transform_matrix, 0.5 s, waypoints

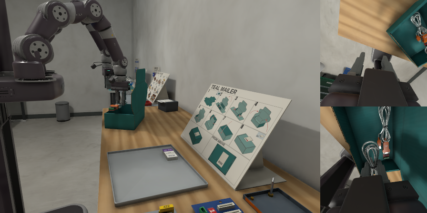R 430 -14 131, -1 -2 -100, 83 -56 0, 22. L 412 233 193, 0 0 -100, -1 -100 0, 51. Base. Camera 149 -1034 355, 45 87 -22, 89 -45 3
right matrix: 0.561 0.828 -0.007 0.430 0.828 -0.561 -0.017 -0.014 -0.018 0.003 -1.000 0.131; gripper: 0.022
left matrix: 1.000 -0.007 0.003 0.412 -0.007 -1.000 0.001 0.233 0.003 -0.001 -1.000 0.193; gripper: 0.051
base: 0.000 0.000 0.000

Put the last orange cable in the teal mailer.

right matrix: 0.571 0.821 0.006 0.482 0.821 -0.571 -0.014 0.063 -0.008 0.012 -1.000 0.106; gripper: 0.009
left matrix: 1.000 -0.007 0.002 0.412 -0.007 -1.000 0.001 0.233 0.002 -0.001 -1.000 0.193
